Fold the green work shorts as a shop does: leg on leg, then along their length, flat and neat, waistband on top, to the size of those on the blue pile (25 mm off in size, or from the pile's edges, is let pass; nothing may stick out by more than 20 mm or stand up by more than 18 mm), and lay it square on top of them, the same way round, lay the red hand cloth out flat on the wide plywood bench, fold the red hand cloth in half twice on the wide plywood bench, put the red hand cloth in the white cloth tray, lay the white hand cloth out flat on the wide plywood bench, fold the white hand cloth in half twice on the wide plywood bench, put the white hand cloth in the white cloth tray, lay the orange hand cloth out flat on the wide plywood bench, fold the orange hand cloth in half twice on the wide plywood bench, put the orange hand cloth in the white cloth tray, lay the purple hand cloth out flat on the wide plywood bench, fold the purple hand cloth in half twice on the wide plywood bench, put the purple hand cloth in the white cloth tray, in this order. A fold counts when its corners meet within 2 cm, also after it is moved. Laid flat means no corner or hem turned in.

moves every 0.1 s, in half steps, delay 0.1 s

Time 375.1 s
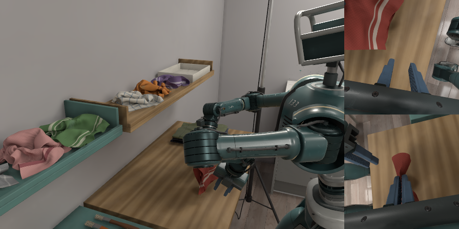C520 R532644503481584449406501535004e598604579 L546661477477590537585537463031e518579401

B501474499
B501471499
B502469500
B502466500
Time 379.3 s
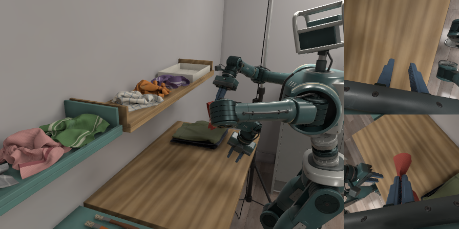C520 R554602575459582459429500570004e624585648 L570661540477590537585537462031e541579465

R495424518499528501500
R497422517499530501500
R497422517500532503500
R495420518500530503500e499442493
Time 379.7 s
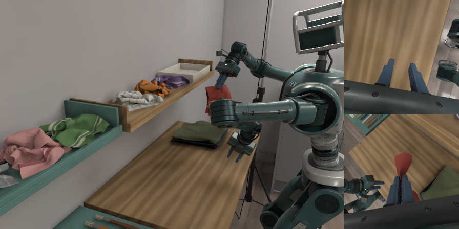C520 R553585579450581468446500584004e623576648 L570661540477590537585537462031e541579465

R497420520500530503500e499442490
R497422520499532501500
R494424520497532503500
R494430520500530503500
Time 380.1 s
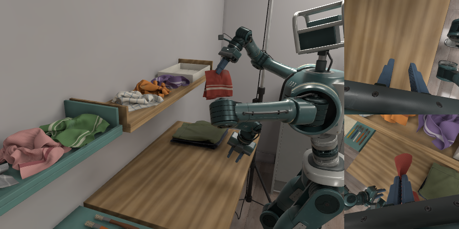C520 R552567583443580481468500595004e623564645 L570661540477590537585537462031e541579465

R494436522500530503500
R494444522500532503500
R491452522497532503500
R486458524496528504500
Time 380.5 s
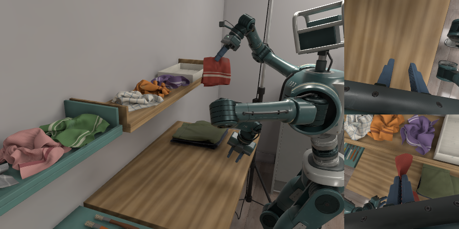C520 R551553588438578494491500600004e622554641 L570661540477590537585537462031e541579465

R478464529494528503500
R469466534493526504500
R459470538491526505500
R451470541490526504500
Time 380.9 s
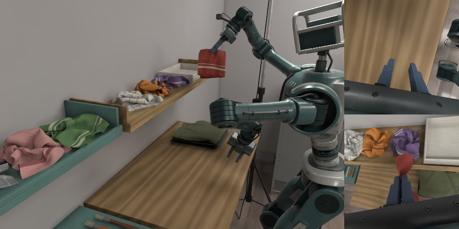C520 R545545595436576504512505599004e621548638 L570661540477590537585537462031e541579465

R445474543490526504500
R443480542491526505500
R445484541491526505500
R448488538491524505500
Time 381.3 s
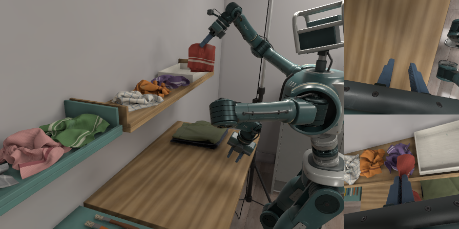C520 R533540604435575511531514594004e617546634 L570661540477590537585537463031e541579465

R449496531491516505500
R452500525490508504500
R455502525490502504500
R457502524490500504500
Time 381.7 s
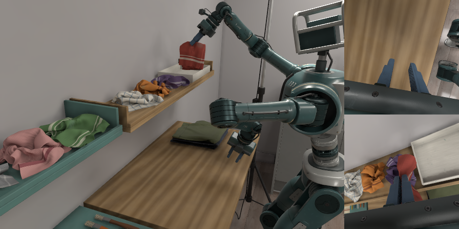C520 R522539611434574512540521589004e613545629 L570661540477590537585537462031e541579465

R457502521490500504500
R455504520490500504500
R457508518490500504500
R458510520491500505500
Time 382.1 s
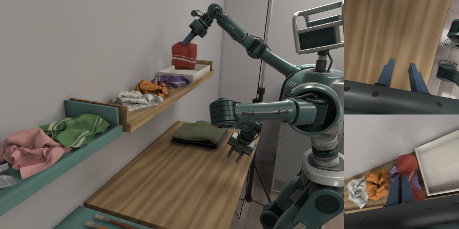C520 R513540616432573506539529587004e609546624 L570661540477590537585537462031e541579465

R458512520491500505500
R463512516490500504500
R473510512
R484508507497502503500
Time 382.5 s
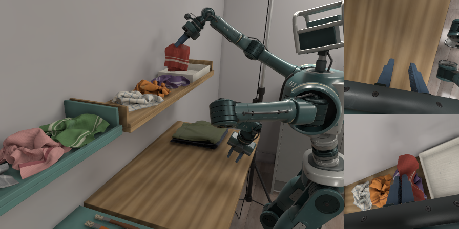C520 R504542620430571500537536585004e605546619 L570661540477590537585537462031e541579465

R493504501
hold
hold
R500500500499500499500
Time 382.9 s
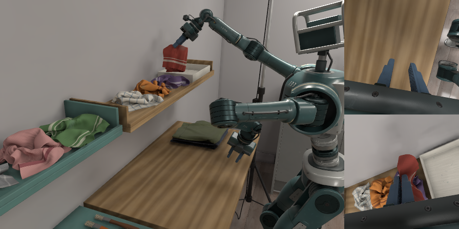C520 R503543620429571500538537585004e603547618 L570661540477590537585537462031e541579465

hold
hold
hold
hold
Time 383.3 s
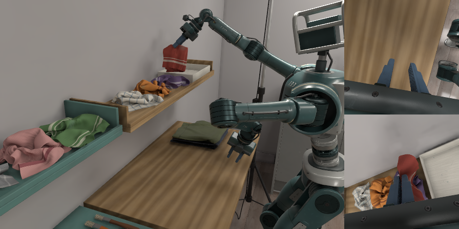C520 R503543620430571500538537585004e603546617 L570661540477590537585537462031e541579465

hold
hold
hold
hold
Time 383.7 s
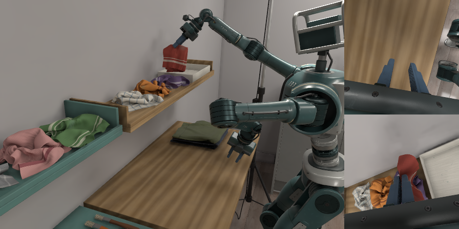C520 R503543620430571500538537585004e603546617 L570661540477590537585537462031e541579465

hold
hold
R511498498501498499500
R524496494504496496500
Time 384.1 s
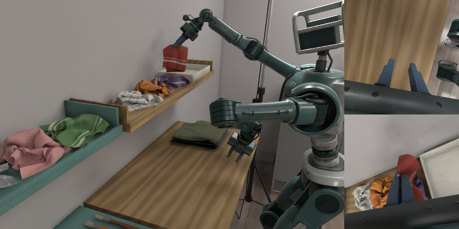C520 R503543620430571500538537585004e603546617 L570661540477590537585537462031e541579465

R543494493509492492500
R558492486512488489500
R568494485513488488500
R570494487515488486500
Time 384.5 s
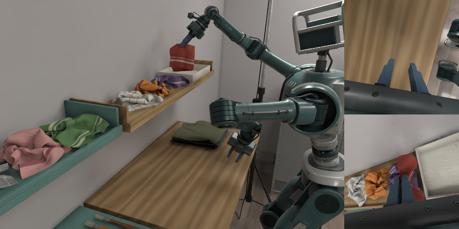C520 R513542618434575501534528590004e607547623 L570661540477590537585537462031e541579465

R568496488515486486500
R568498488515486486500
R567500489513484488500
R567502489509480489500
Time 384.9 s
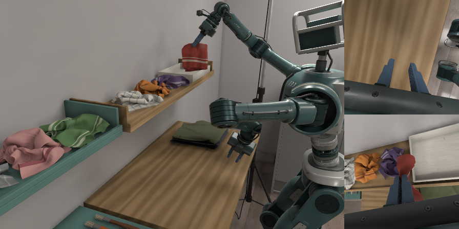C520 R529541615442581504527515595004e614546630 L570661540477590537585537462031e541579465

R567504492507478490500
R568506494507476490500
R565508494507476490500e537496528
R564508495507476490500e547486527
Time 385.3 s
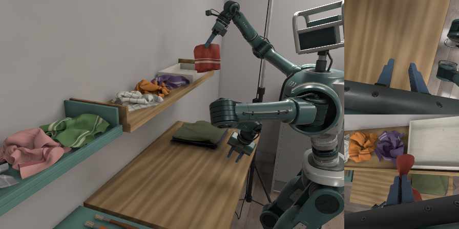C520 R544543613447585499511507599004e620547637 L570661540477590537585537462031e541579465

R562510496507478490500e546486523
R559512499507478490500e543490520
R552514500507476490500e539494518
R550516500506476492500e535504520
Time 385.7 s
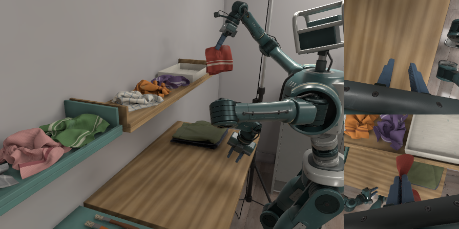C520 R557545612454589496494501600004e631545643 L570661540477590537585537462031e541579465

R547524500503476494500
R544534503502476496500
R539546504502478496500
R539554504502478496500
